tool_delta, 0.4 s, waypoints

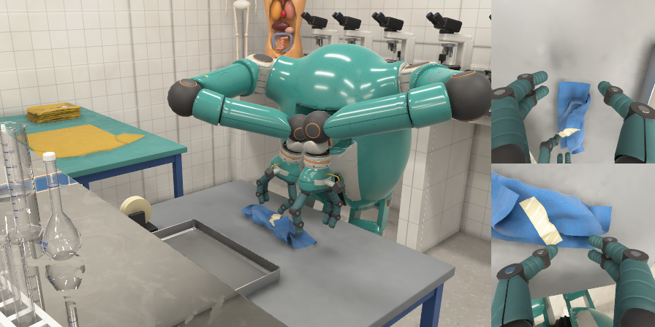R 72 514 1204, -27 95 17, -74 -32 59, 42, tips 0 -30 145, 12 28 147, -12 29 146. L 159 486 1011, 0 100 0, -86 0 -51, 70, tips 0 44 146, 12 -43 146, -12 -43 147. Base. Camera 556, 0 31 95, 100 1 0

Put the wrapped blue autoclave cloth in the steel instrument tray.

R499499503500500500501t500500500i500500500m500501500 L500500500500500500501t500500500i500499500m500500500 B500500500
